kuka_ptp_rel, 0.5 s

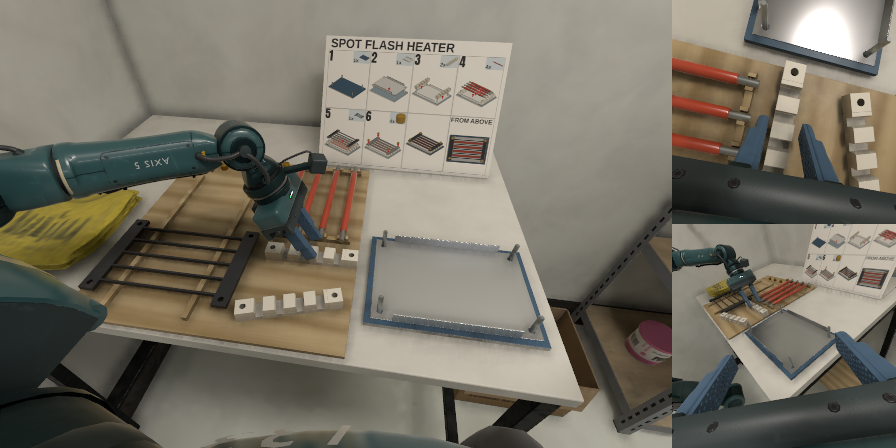R joints 17 33 17 109 -78 93 -47, 435 -244 196, 29 91 -31, 95 -30 0, 110. L joints 65 68 -74 108 -86 64 -37, 449 248 51, 14 -42 -90, -95 -30 -1, 35. Torso joints 338. Base. Camera 104 35 472, 66 31 -68, 43 -90 0

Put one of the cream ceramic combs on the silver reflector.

L: PTP_REL {A1 -1.49, A2 -0.43, A3 -0.68, A4 -0.50, A5 -1.14, A6 -1.76, A7 -0.25}
